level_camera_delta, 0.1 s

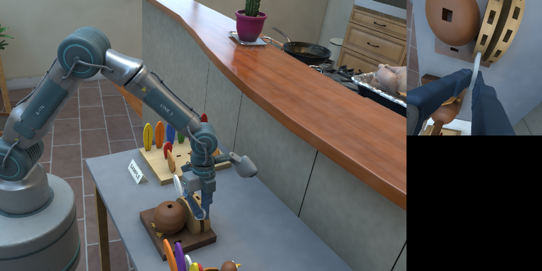R 67 780 839, 8 99 -13, 87 -1 48, 7. Base. Camera 912, 4 52 86, 100 -9 0

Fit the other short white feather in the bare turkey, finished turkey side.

R500502501500500500511 B500500500
